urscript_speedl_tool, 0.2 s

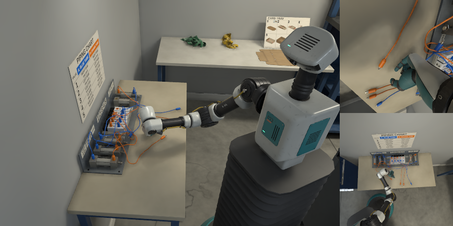R -50 972 1097, 51 52 68, -60 78 -15, 14, tips 15 27 124, 15 67 125, 7 44 73, -10 40 66, -21 39 59. Base. Camera 1864, 1 61 79, 100 -2 0

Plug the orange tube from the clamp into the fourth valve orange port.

speedl(in_tool([0.039, -0.008, -0.052, 0.19, 0.22, 1.40]), a=5)
rq_move(218)
set_thumb([0.000, 0.000, 0.000])
set_index([0.000, 0.000, 0.000])
set_middle([0.000, 0.000, 0.000])
set_ring([0.000, 0.000, 0.000])
set_little([0.000, 0.000, 0.000])
set_base([0.000, 0.000, 0.00])
